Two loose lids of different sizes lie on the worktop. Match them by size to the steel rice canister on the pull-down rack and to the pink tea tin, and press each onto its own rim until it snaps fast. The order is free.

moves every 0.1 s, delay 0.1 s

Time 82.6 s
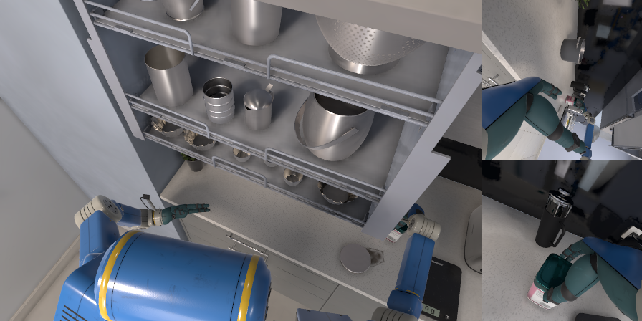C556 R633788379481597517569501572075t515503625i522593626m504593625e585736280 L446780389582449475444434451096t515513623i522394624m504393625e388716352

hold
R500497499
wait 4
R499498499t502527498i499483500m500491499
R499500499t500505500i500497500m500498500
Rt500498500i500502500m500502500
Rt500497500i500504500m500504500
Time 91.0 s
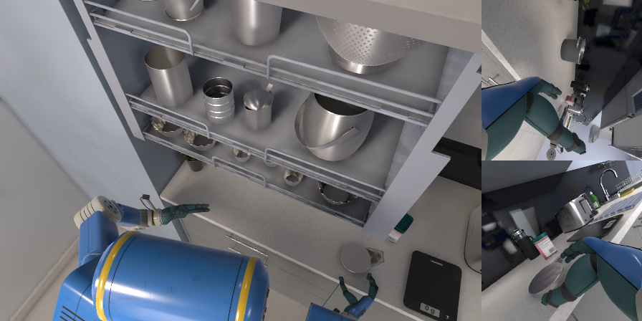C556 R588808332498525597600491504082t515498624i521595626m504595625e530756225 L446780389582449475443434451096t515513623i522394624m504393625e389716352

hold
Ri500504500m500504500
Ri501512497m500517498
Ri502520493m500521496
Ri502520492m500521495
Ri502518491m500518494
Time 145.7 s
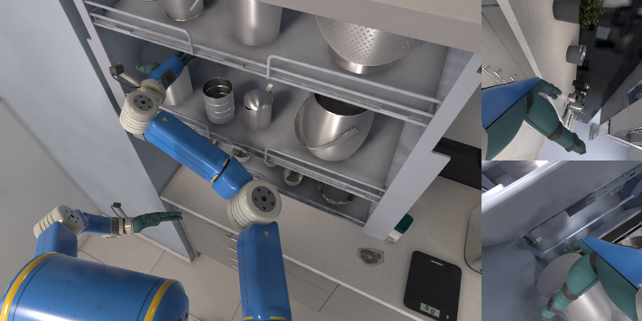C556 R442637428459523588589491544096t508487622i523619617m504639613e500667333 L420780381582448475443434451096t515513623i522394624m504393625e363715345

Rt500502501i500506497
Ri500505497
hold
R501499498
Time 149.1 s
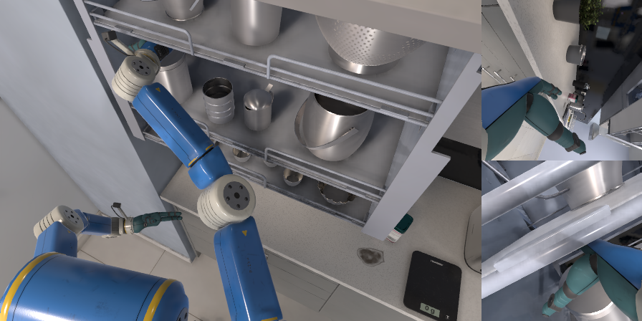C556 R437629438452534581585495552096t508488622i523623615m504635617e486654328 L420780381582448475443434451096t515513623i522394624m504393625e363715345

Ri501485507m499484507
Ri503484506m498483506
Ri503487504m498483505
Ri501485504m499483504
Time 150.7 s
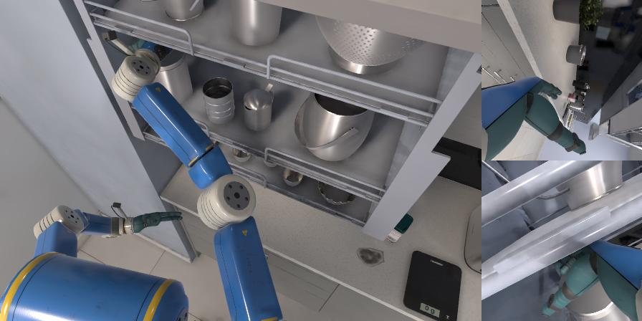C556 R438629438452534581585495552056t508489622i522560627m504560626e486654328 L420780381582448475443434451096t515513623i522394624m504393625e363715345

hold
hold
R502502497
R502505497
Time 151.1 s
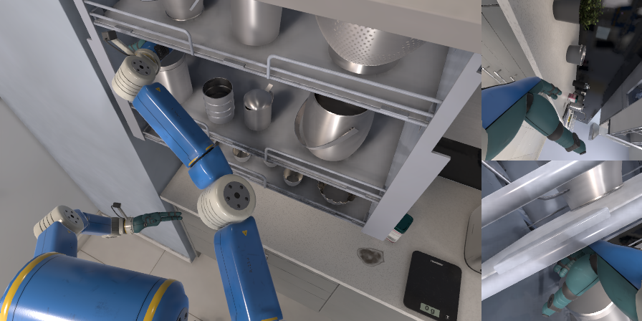C556 R438629438452534581585495552051t508489622i521554625m504554626e487654329 L420780381582448475443434451096t515513623i522394624m504393625e363715345

R502506498
R502505498
R501505497
R501507497m499501500
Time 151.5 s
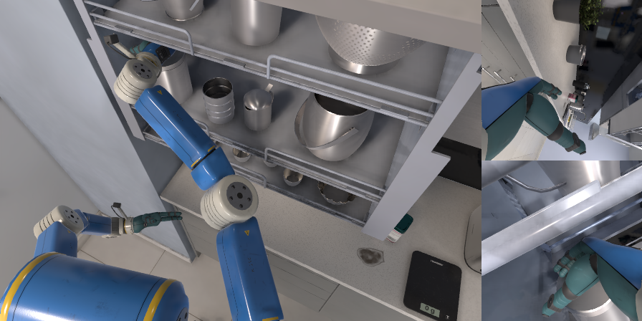C556 R438631438452534581585494552051t508488622i521554625m504554626e488656329 L420780381582448475443434451096t515513623i522394624m504393625e363715345

R501505498m499501499
hold
hold
Rm499499500
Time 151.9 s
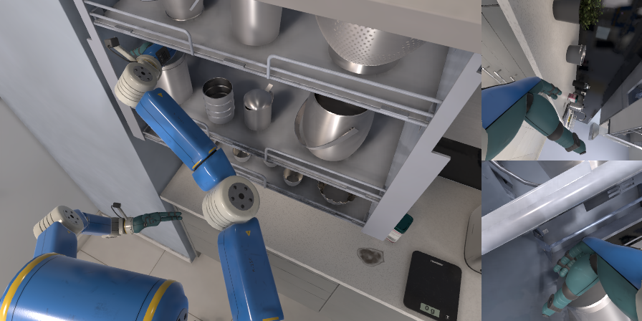C556 R437633438452533581585494552051t508488622i521554625m504555625e488657330 L420780381582448475443434451096t515513623i522394624m504393625e363715345

Rm500498500
Rm500497500
Rm500496500
hold
Rm500497500
Rm500499499
hold
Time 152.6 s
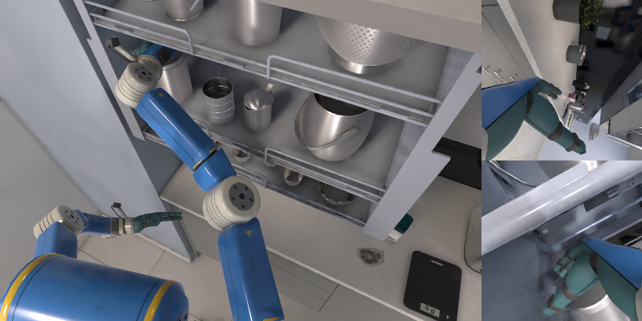C556 R438633438452533581585494552051t508489622i521554625m504553626e489657330 L420780381582448475443434451096t515513623i522394624m504393625e363715345

Rm500501498
R501502498m500502498
Rm500502498
Rm499502499
Rm499500501
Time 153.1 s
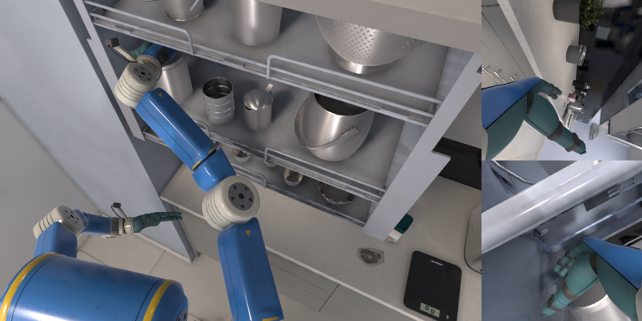C556 R437633438452534581585494552052t508488622i521554625m505556624e488657330 L420780381582448475443434451096t515513623i522394624m504393625e363715345

Rm499497502
Rm499493500
Rm500492500
hold
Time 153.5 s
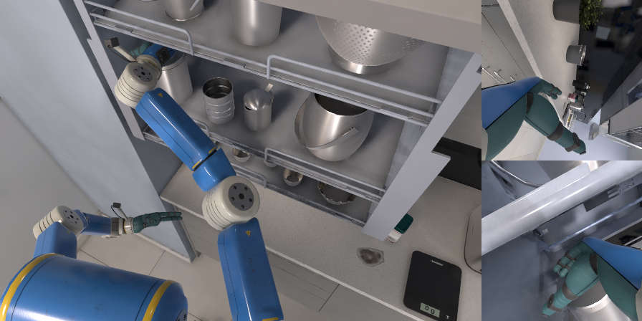C556 R438632438452533581585494552051t508488622i521554625m503553626e489657330 L420780381582448475443434451096t515513623i522394624m504393625e363715345

Rm501496499
Rm501500499
Rm501506499
Rm500508500
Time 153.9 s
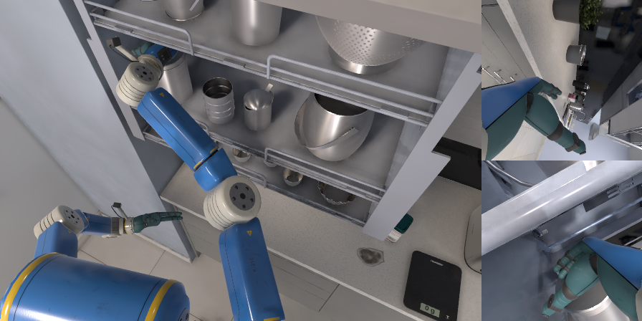C556 R438633438453533581585494552050t508489622i521554625m505551626e489657330 L420780381582449475443434451096t515513623i522394624m504393625e363715345

Rm499508500
Rm498507500
Rm497504501
Rm497501502
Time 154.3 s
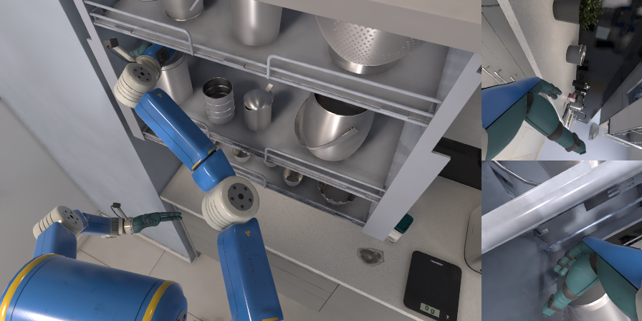C556 R437633438452534581585494552053t508488622i521554625m504558624e488657330 L420780381582448475443434451096t515513623i522394624m504393625e363715345

Rm499493500
Rm500492500
Rm501492500
Rm502493500
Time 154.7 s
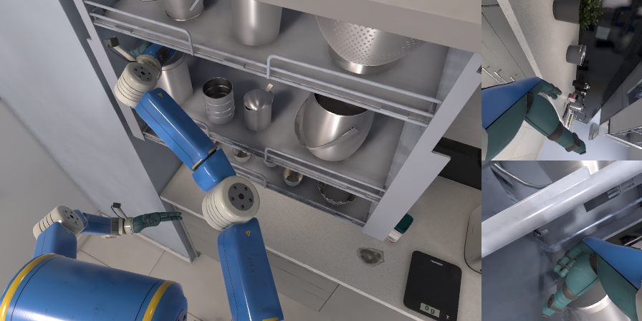C556 R438632438452533581585494552050t508488622i521554625m503553625e489657330 L420780381582449475443434451096t515513623i522394624m504393625e363715345

Rm502496500
Rm502500499
Rm501507500
Rm500508500
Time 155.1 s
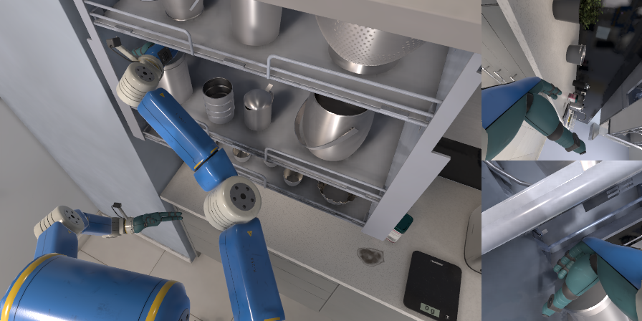C556 R438633438453534581585494552049t508488622i521554625m506551626e489657330 L420780381582449475443434451096t515513623i522394624m504393625e363715345

Rm497508500
Rm497508500
Rm497505500
Rm497501501
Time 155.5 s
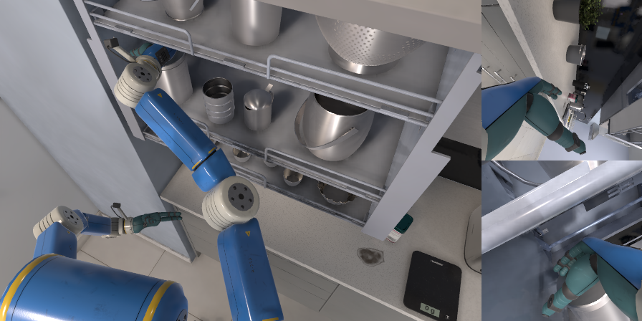C556 R437633438452534581585494552053t508489622i521554625m504558624e488657330 L420780381582448475443434451096t515513623i522394624m504393625e363715345

Rm499495501
Rm500492500
Rm502492500
Rm502492500
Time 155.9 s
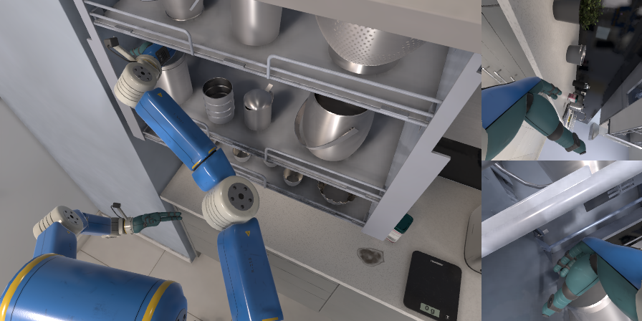C556 R438632438452533581585494552051t508489622i521554625m503554625e489657330 L420780381582448475443434451096t515513623i522394624m504393625e363715345

Rm502495500
R499499498m502499500
R498495498m501505499
R498491498m499508500
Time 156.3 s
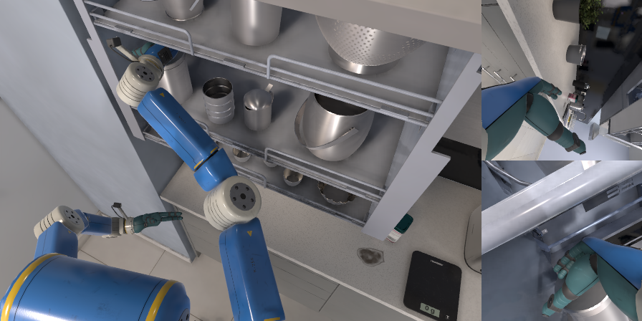C556 R438633438453534581585495552049t508489622i521554625m506549626e488656329 L420780381582449475443434451096t515513623i522394624m504393625e363715345

R500490497m498506500
R502493497m498501500
hold
hold
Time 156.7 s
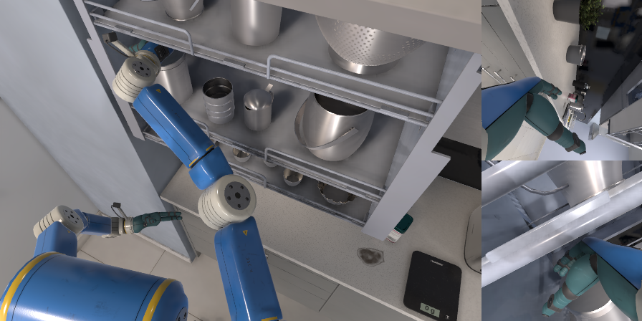C556 R437630438453534581585495552052t508489622i521554625m504556625e487654329 L420780381582448475443434451096t515513623i522394624m504393625e363715345

hold
hold
hold
hold
Ri500507500m500508499
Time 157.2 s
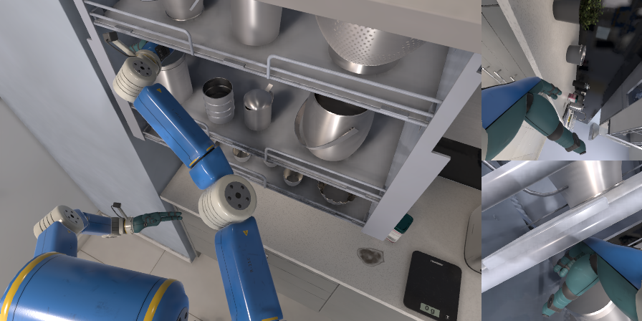C556 R438630438452534581585495552051t508489622i521554625m504555625e487654329 L420780381582448475443434451096t515513623i522394624m504393625e363715345

Ri499507500m501508499
Ri499513502m501510501
Ri499516503m501516505
Ri500516502m500516504
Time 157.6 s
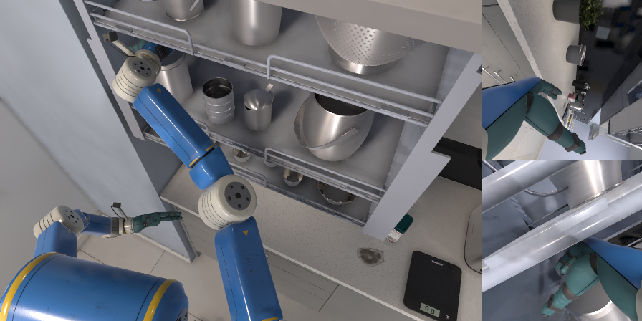C556 R438630438452534581585495552064t508489622i520568627m505567626e487654329 L420780381582448475443434451096t515513623i522394624m504393625e363715345

Ri501516501m500516503
Ri501516500m500517502
Ri501516499m500517501
Ri501516498m500517500
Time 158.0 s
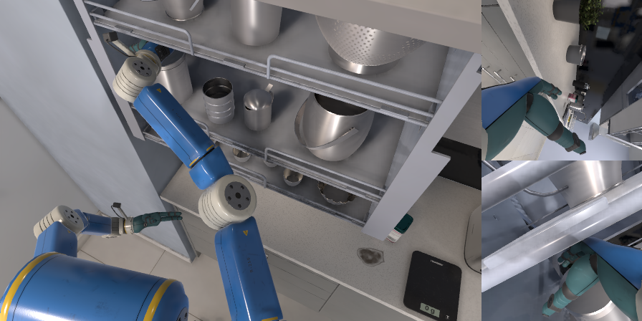C556 R438630438453534581585495552085t508489622i521589628m505589630e487654329 L420780381582448475443434451096t515513623i522394624m504393625e363715345

Ri501516496m500517498
Ri501513496m500517497
Rm500517496
Ri500507498m500517495
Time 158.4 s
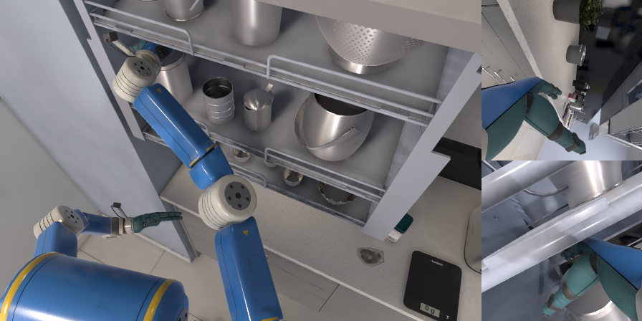C556 R438630438453534581585495552096t508489622i522602626m505611627e487654329 L420780381582448475443434451096t515513623i522394624m504393625e363715345

Ri500507498m500516494
Ri500507497m500516493
R502499494501500500500i501507497m500516492
R505503486503500501500m500513492e520512506
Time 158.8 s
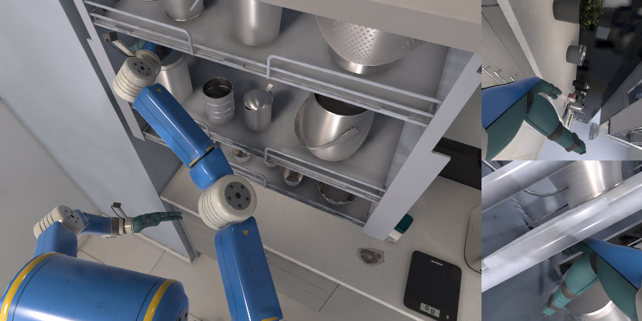C556 R438630438452534581585494552096t508489622i522608623m504632619e488655329 L420780381582448475443434451096t515513623i522394624m504393625e363715345

R509508478506499501500i501507497
R512511475507499502500i500507497
R511512477506499502500i500507496
R506512485i500507496
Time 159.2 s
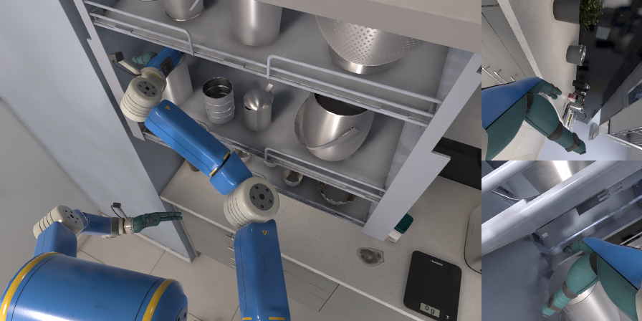C556 R441634429451525583585492552096t508489622i523615620m504639614e502666333 L420780381582449475443434451096t515513623i522394624m504393625e363715345

R502510492502500500500i501506496
Ri501506496
Ri501506496
Ri500506496
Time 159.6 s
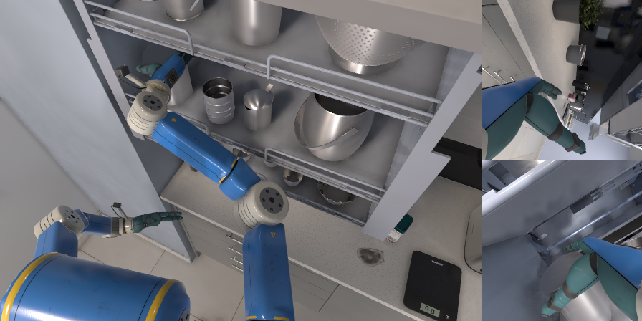C556 R441637428451524584585491552096t508489622i523618619m504639614e504669333 L420780381582448475443434451096t515513623i522394624m504393625e363715345

Ri500506496
Ri500506496
Ri501506496
Ri501506496
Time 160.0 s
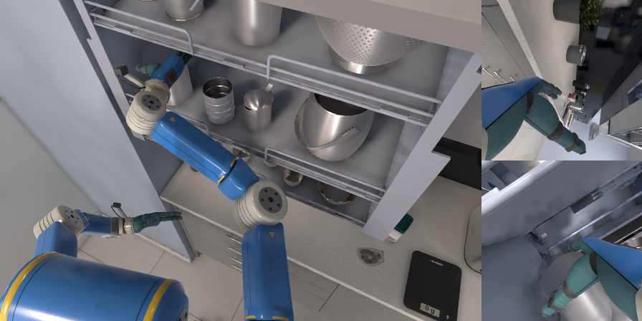C556 R441637428451524584585491552096t508489622i523621617m504639614e504669333 L420780381582448475443434451096t515513623i522394624m504393625e363715345

R502498498i501506496
Ri500506496
Ri500504497
hold
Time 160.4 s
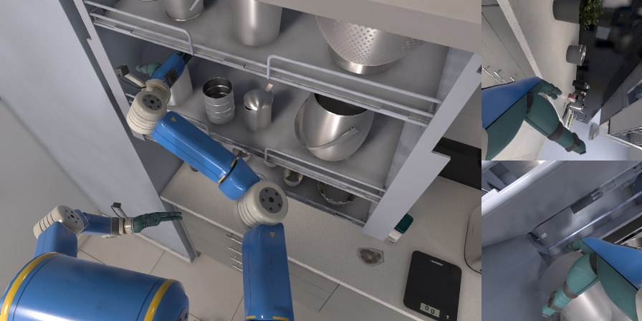C556 R442637428451524584585491552096t508489622i524626614m504639614e504669333 L420780381582448475443434451096t515513623i522394624m504393625e363715345

hold
hold
Rt507515502i498471510m500455511
Ri498471510
Rt506513501
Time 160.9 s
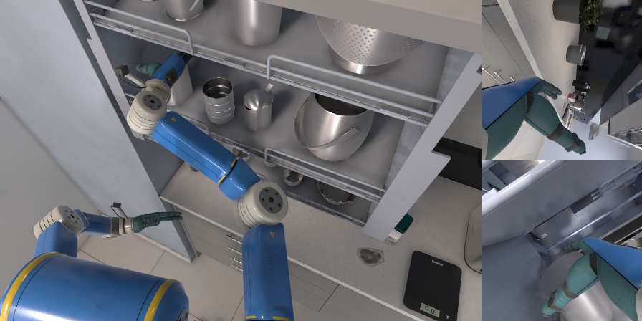C556 R442637428451524584585491552096t511495624i522609622m505619622e504669333 L420780381582448475443434451096t515513623i522394624m504393625e363715345

Rt503500502i499483502m500491503
Rt502508504i499496501m500491503
Rt501522504i499491501m500487503
Rt501535503i500486500m500482503
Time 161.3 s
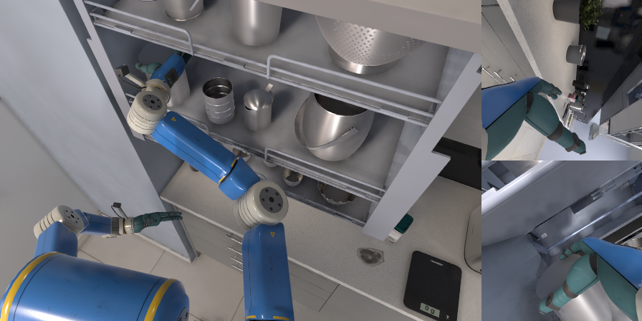C556 R442637428451524584585491552096t514491624i521590626m504614623e504669333 L420780381582448475443434451096t515513623i522394624m504393625e363715345

Rt501536502i500483500m500478503
Rt500535500i500488499m501473503
Rt500534499i499496499m501469503
Ri499499500m502468504
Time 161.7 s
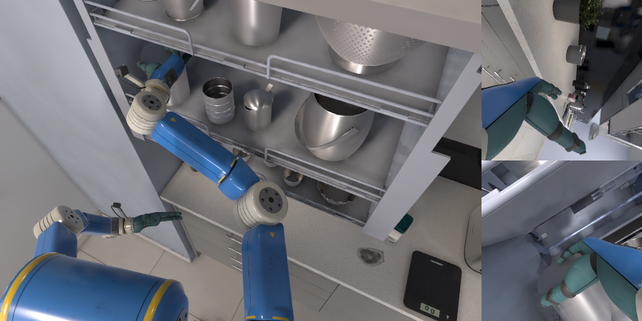C556 R441637428451524584585491552084t515498625i521576626m503618622e504669333 L420780381582448475443434451096t515513623i522394624m504393625e363715345

hold
hold
hold
R502502498t499532499m502469504
R502505498
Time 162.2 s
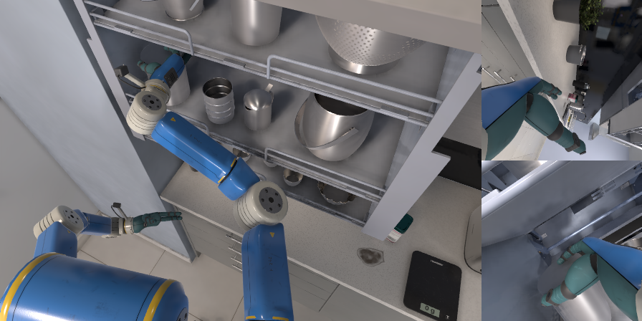C556 R441637428451524584585491552084t514498625i521576626m503618622e504669333 L420780381582448475443434451096t515513623i522394624m504393625e363715345

R503508499m502467504
R503510500
R504511501
R503512501t497532499m502469504
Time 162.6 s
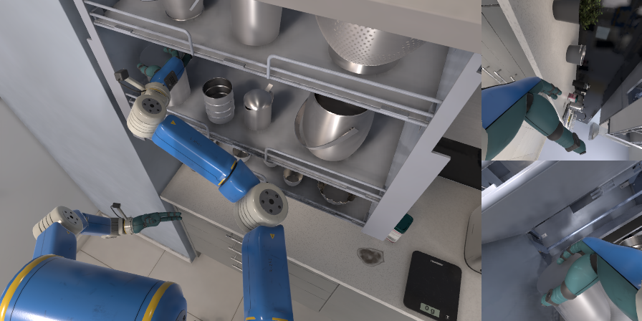C556 R441639427451523584585490552084t515498625i523576626m505618622e505671333 L420780381582448475443434451096t515513623i522394624m504393625e363715345

R503511502
Rt501533499i497495499m499473504
hold
hold
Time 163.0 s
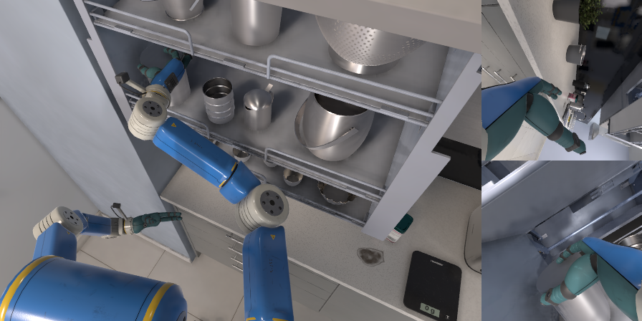C556 R441639427451522584585489552084t518498625i524576626m505619622e505672333 L420780381582448475443434451096t515513623i522394624m504393625e363716345

hold
R504512502
R503515502
R503517502
R504518502e501505500
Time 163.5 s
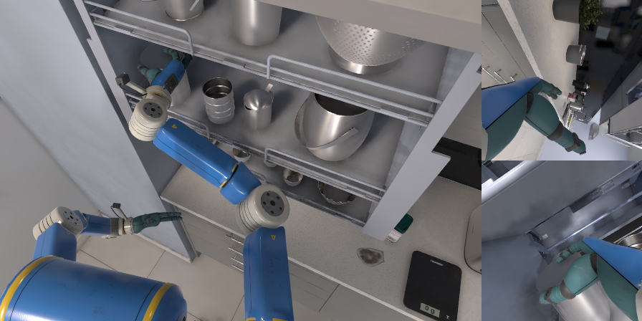C556 R441640427451522584584488552084t519499625i525577626m506619622e506673333 L420780381582448475443434451096t515513623i522394624m504393625e363716345

R504518503
hold
hold
hold
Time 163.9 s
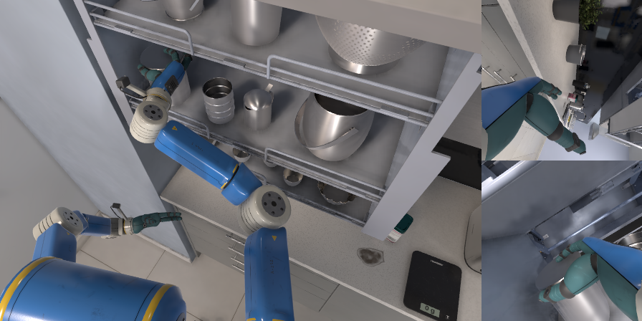C556 R441640426451521584584487553084t521501625i526578626m507620621e506672333 L420780380582448475443434451096t515513623i522394624m504393625e363716345

R504511504
R504506504
R504502504
R505498504
R505494503
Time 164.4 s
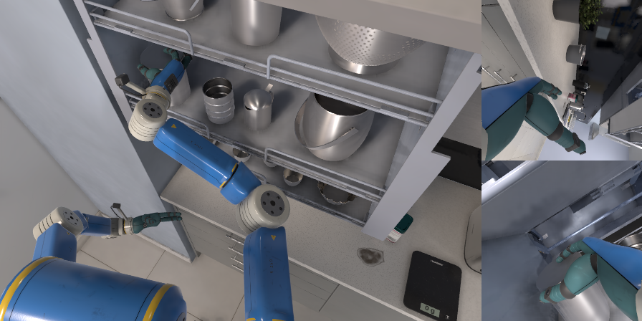C556 R441639427451523584584488552084t518500625i524578626m504620622e505671333 L420780381582448475443434451096t515513623i522394624m504393625e363716345

R504492502
R502493500
Rt501532499i499496500
hold
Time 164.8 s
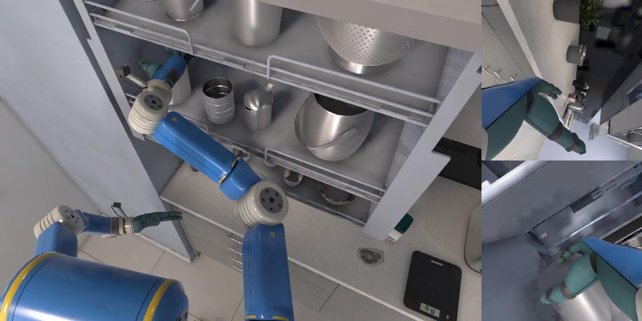C556 R442638429451524584585491552082t516500625i521575626m501620621e504669333 L420780381582448475443434451096t515513623i522394624m504393625e363715345

hold
hold
R501496496
R500496496
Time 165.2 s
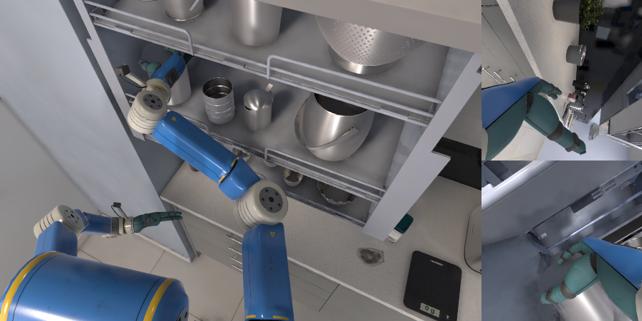C556 R442637428451524584585491552082t516500625i521574626m501620621e504669333 L420780381582448475443434451096t515513623i522394624m504393625e363715345

R500497496
R500497496
hold
hold
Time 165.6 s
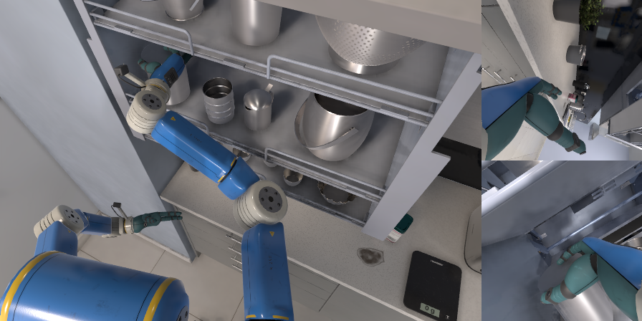C556 R441637428451524584585491552082t516500625i521574626m501620621e504669333 L420780381582448475443434451096t515513623i522394624m504393625e363715345

hold
Rt500532498m505471504
hold
hold
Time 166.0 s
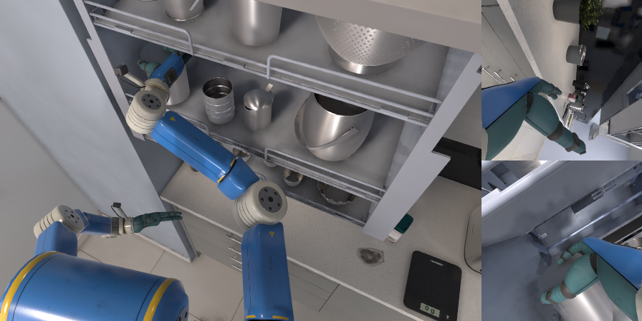C556 R441637428451524584585491552082t516500625i521574626m502620621e504669333 L420780381582448475443434451096t515513623i522394624m504393625e363715345

hold
R501496496
R501495496
hold
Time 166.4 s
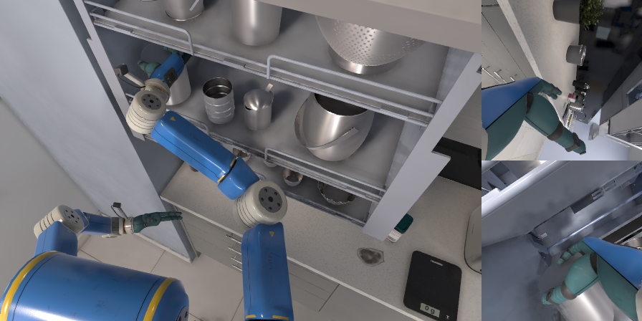C556 R441637428451524584585491552082t515500625i521574626m503620621e504668333 L420780381582448475443434451096t515513623i522394624m504393625e363715345

Rt503532499m503471505
R502497497
hold
hold
